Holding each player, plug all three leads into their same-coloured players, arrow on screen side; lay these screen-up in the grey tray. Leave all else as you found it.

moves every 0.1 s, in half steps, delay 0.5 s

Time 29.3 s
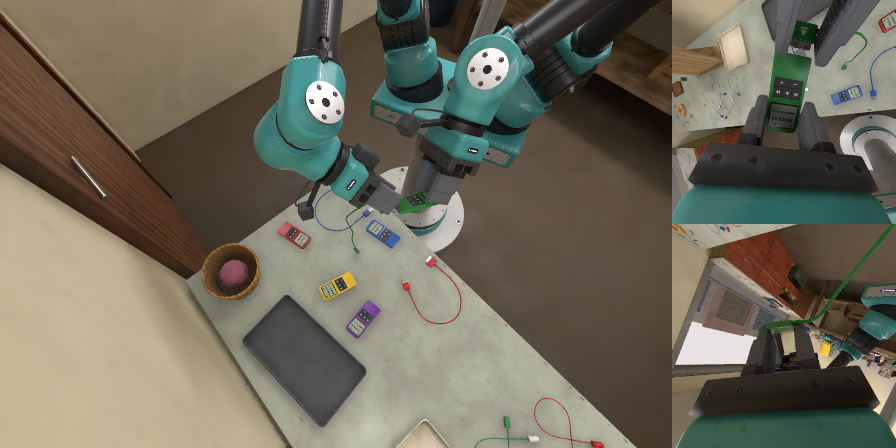C564 R520621319578558478485552584025 L537623322471578445477550583038

R511500503496500498500
R511500503504500500500
R511498503510498501500
R513498502506496499500
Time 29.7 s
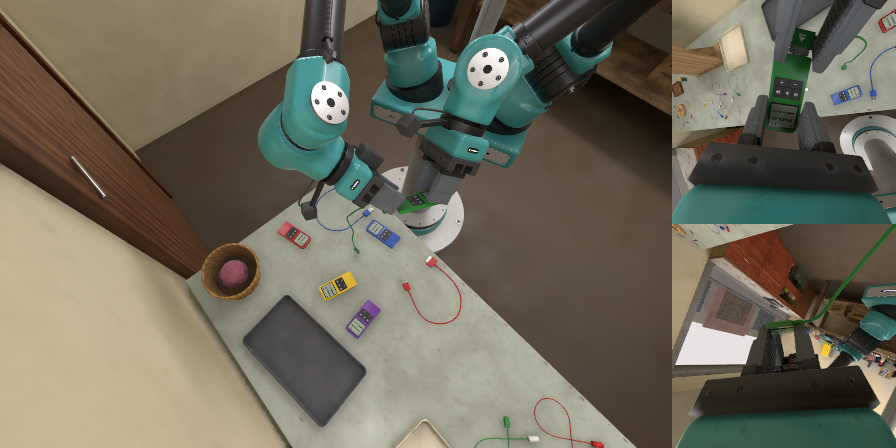C564 R522621319578558478485552584025 L537623322470578445477550583038

R513500502499498494500
hold
hold
hold
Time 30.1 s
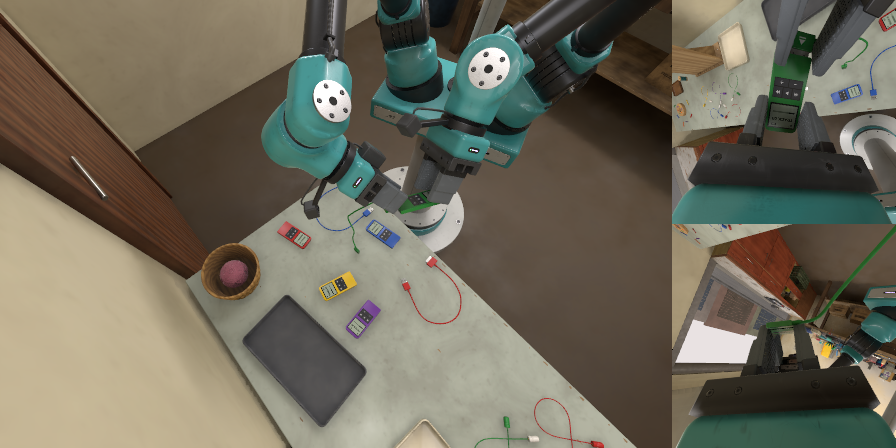C564 R523622319578558477485553583025 L538623322471578445477550584038

hold
hold
hold
R503500501500498500500
